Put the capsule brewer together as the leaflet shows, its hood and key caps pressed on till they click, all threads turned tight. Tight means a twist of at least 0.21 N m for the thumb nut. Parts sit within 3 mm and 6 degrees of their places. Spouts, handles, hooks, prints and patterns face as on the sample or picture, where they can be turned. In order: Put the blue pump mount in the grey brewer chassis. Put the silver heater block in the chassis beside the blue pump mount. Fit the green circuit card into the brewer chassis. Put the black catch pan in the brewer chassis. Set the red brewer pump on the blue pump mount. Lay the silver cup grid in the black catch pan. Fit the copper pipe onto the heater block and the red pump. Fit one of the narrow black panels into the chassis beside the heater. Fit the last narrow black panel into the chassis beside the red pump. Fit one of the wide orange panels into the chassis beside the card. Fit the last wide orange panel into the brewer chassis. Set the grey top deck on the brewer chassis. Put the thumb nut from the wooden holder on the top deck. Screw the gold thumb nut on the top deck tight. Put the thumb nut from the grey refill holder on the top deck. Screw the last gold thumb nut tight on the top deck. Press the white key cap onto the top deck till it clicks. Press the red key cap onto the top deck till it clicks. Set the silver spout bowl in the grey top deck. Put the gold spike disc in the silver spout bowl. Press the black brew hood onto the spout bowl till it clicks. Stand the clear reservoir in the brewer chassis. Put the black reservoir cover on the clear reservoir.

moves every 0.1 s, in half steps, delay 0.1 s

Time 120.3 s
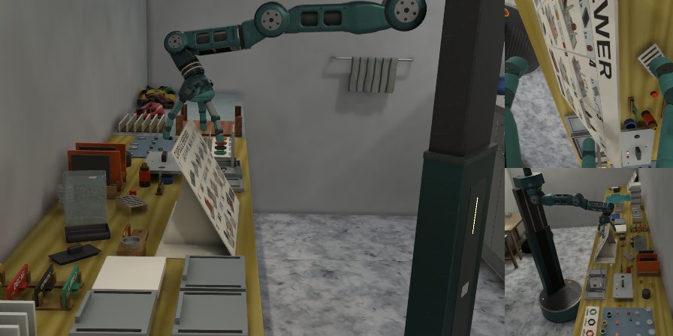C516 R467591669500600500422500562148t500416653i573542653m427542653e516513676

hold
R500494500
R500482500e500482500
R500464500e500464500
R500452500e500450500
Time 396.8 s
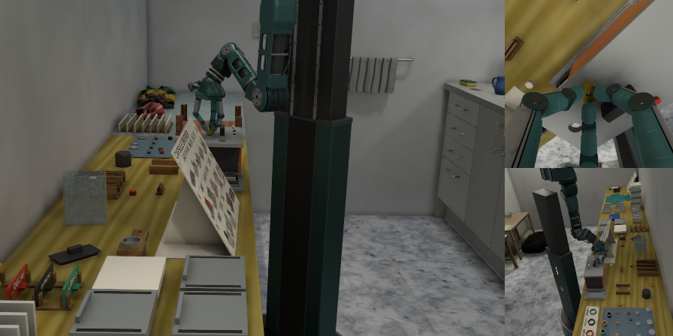C516 R471604754500600500592500539014t500485653i514508653m487508653e517570707

R501510497499600498500t500499500
R501510497499608498500
R502508499500608500500
R500502500502594499500
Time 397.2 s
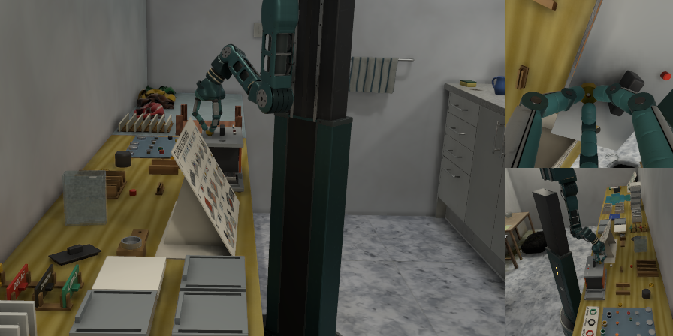C516 R471604754500600499599499483014t500485652i513508652m487508652e522570700

R500496500502522499500
R500490500501444502500
R501490502501404502500
R501496502503396501500
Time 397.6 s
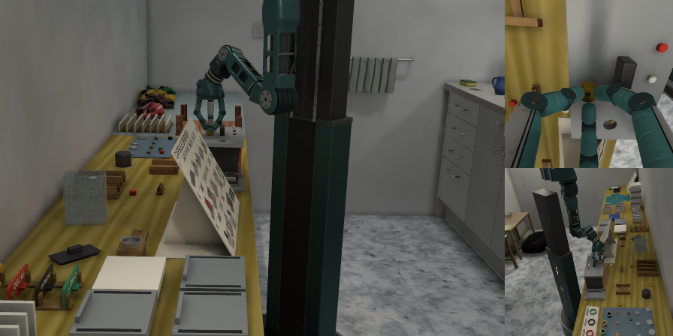C516 R471603754500600499594499467014t500484653i514508653m487508653e523570698

R499506503500394500500
R498512501500408500500
R498512501500482500500
R500510500500560500500
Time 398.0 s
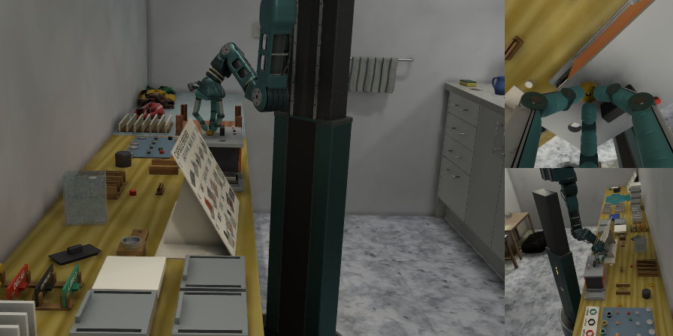C516 R471604754500600500592500539014t500484653i514508653m487508653e517570707

R501510497500600500500
R501510497500608500500
R500506500500608500500t500501500
R500502500500594500500
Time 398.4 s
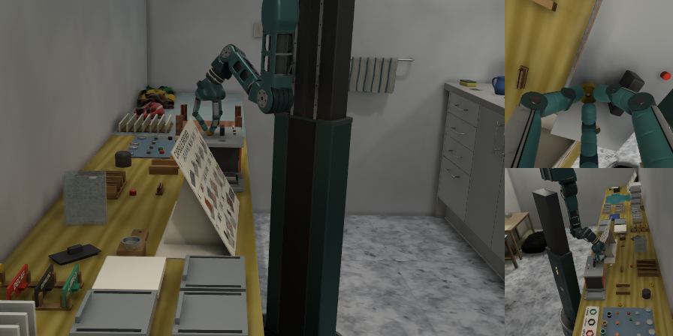C516 R471604754500600500599500483014t500484653i513508652m487508652e522570700

R500496500500522500500
R500490500500444500500
R501490502503406501500
R501496502503396501500
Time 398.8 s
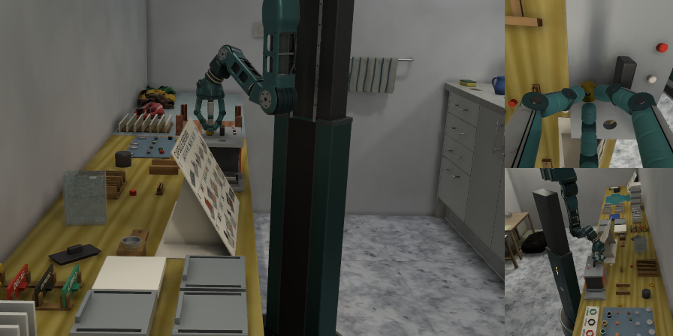C516 R471603754501600499594499467014t500485653i513508653m487508653e523570699

R499506503500394500500t500499500
R499512503498408501500
R498512501498480501500
R500510500500560500500
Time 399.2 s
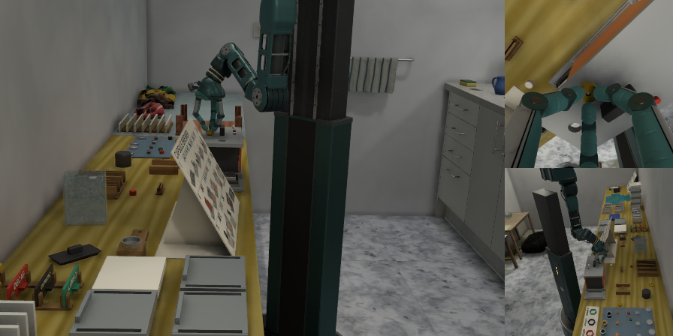C516 R471604754500600500592500539014t500485653i513508653m487508653e517570707

R501510497500600500500
R499510498500608500500
R499506498500610500500
R498504501502602499500
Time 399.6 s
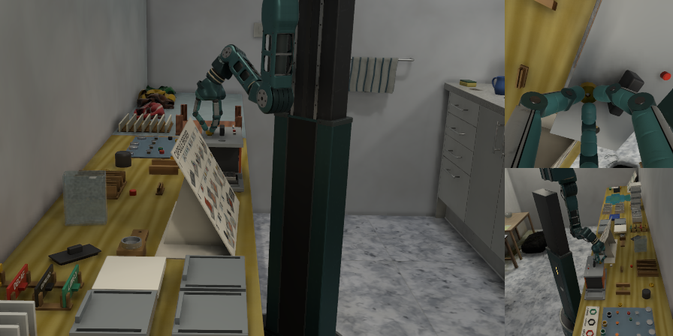C516 R471604754500600499599500484013t500485652i513508652m487507652e522570700

R498502501502566499500
hold
hold
hold
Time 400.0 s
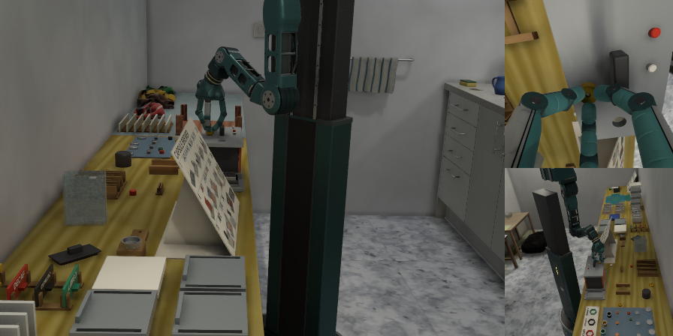C516 R471604754500600499580499440013t500485652i513508652m487507652e525569697

R500496500500460500500t500498501
R500490500500416500500m499500500
R499490503501396502500t500499501
R499496503501394502500t500501500
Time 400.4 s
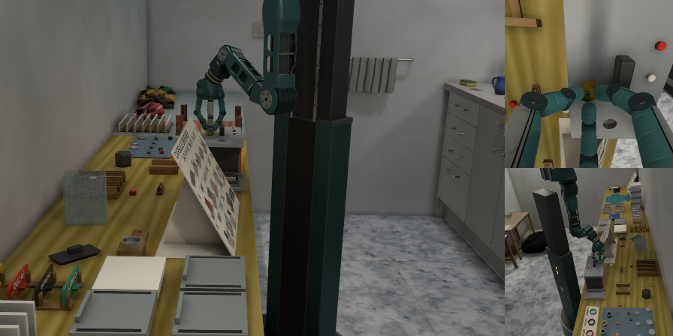C516 R471603754501600499594499466015t500484653i514508653m487508653e523570698

R499506503501394502500
R499512503501408502500
R500512500500482500500
R500510500499560498500
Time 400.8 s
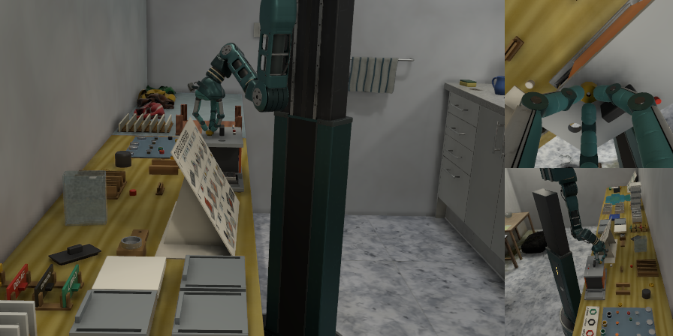C516 R471604754500600500592500539015t500485653i514508653m486508652e518570707

R501510497499600498500
R501510497500608500500m501499500
R501506497500610500500
R502502499500594500500
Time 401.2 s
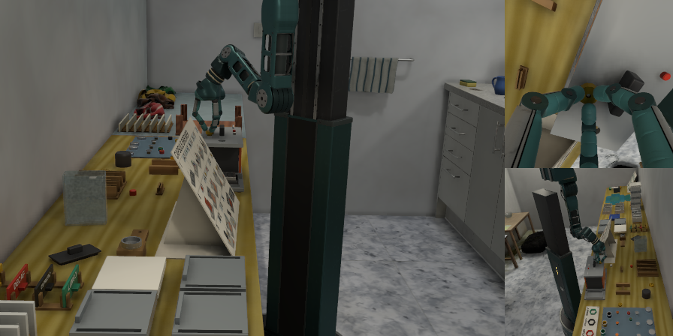C516 R471604754500600500599500483014t500485653i513508652m486508652e522570700

R500496500501522502500
R500490500500444500500t500499500
R501490502502404499500
R501496502503394501500
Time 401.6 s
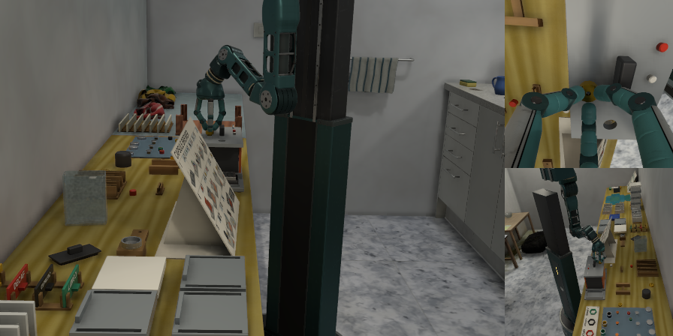C516 R471603754501600499594499466014t500485653i514508653m487507652e523570698

R499506503501394502500
R499512503498410501500
R498512501498482501500
R500510500500560500500
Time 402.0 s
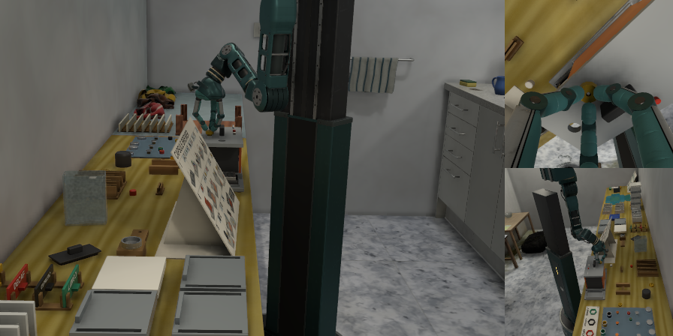C516 R471604754500600500592500539014t500485652i514508653m487507652e517570707

R501510497500598500500
R499508498500608500500
R499506498499610498500
R498502501502596499500t500499501
